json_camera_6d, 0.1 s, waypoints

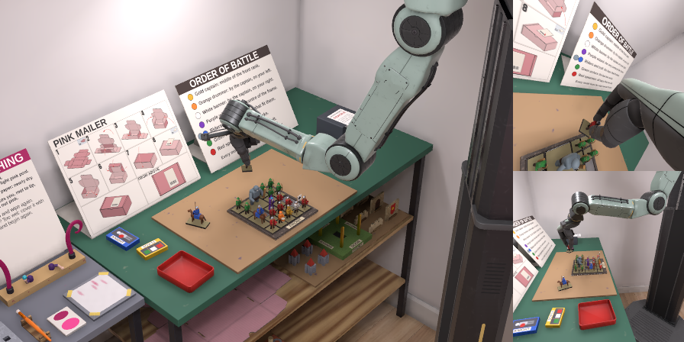R -29 -40 2270, 20 77 61, -2 -62 79, 1, tips 19 41 148, 22 69 150, 8 54 76, -14 51 68. Base. Camera 1370, -1 -83 -55
{"arm": {"position": [-0.029, -0.040, 2.270], "rotation": [-0.979, 0.169, 0.112, -0.016, -0.617, 0.787], "gripper": 0.001, "thumb": [0.019, 0.041, 0.148], "index": [0.022, 0.069, 0.150], "middle": [0.008, 0.054, 0.076], "ring": [-0.014, 0.051, 0.068]}, "base": [0.000, 0.000, 0.000]}

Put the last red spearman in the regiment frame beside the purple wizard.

{"arm": {"position": [0.000, -0.005, 2.221], "rotation": [-0.847, -0.089, 0.524, 0.481, -0.548, 0.684], "gripper": 0.000, "thumb": [0.020, 0.050, 0.145], "index": [0.023, 0.060, 0.147], "middle": [0.008, 0.054, 0.076], "ring": [-0.014, 0.051, 0.068]}, "base": [0.000, 0.000, 0.000]}
